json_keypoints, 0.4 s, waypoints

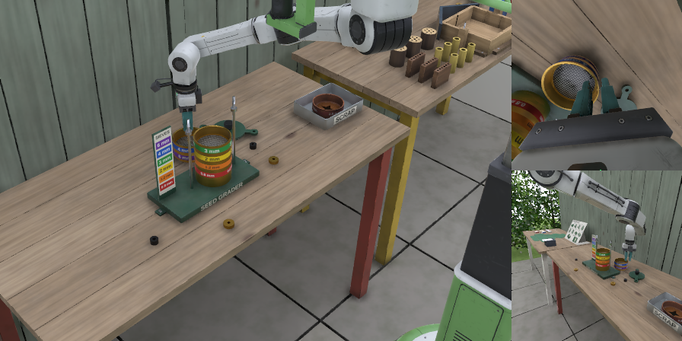R 908 90 77, 0 0 -100, 82 -57 0, 20. Base. Camera -408 1129 1201, 55 -56 -62, -71 -71 1
{"arm": {"points": [908.1, 89.8, 196.5, 891.4, 101.5, 76.6, 924.6, 78.4, 76.5]}, "base": [0.0, 0.0, 0.000]}

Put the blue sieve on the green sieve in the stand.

{"arm": {"points": [908.6, 89.5, 180.0, 900.3, 95.4, 60.0, 917.0, 83.8, 60.0]}, "base": [0.2, -0.2, 0.000]}
